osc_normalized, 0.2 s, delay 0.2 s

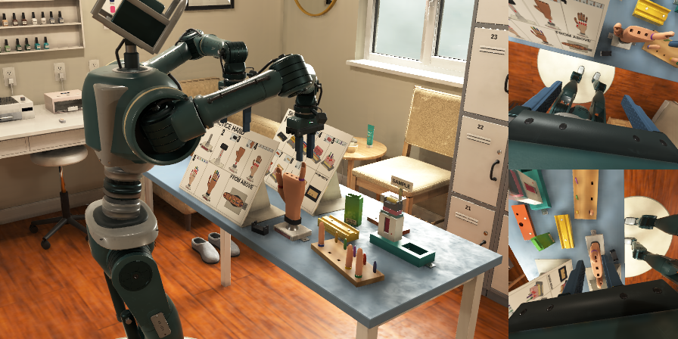R 508 -60 272, 1 -2 -100, -96 -28 -1, 32. L 336 65 356, 0 0 -100, 21 -98 0, 110. Base. Camera -262 -1443 806, 38 86 -35, 92 -40 1

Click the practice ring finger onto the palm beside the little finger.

[0.008, -0.056, 0.002, 0.006, 0.008, 0.372, 0.42, 0.000, 0.000, 0.000, 0.000, 0.000, 0.000, -0.99, 0.000, 0.000, 0.000]
